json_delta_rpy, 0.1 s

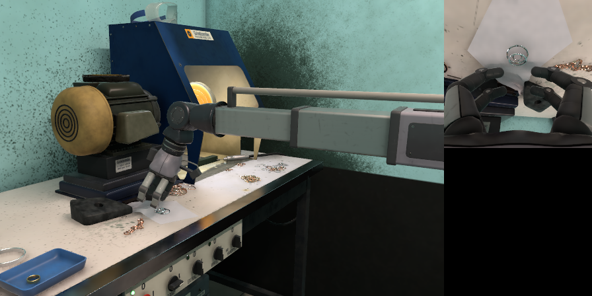R 731 -591 28, 36 -14 -92, 36 93 0, 40, tips 18 -28 130, 18 28 130, -18 28 131, -18 -28 131. Camera 743 400 375, -19 -96 -20, -98 20 0

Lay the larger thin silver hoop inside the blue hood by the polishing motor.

{"arm": {"position": {"x": 0.1, "y": 0.0, "z": -8.1}}}
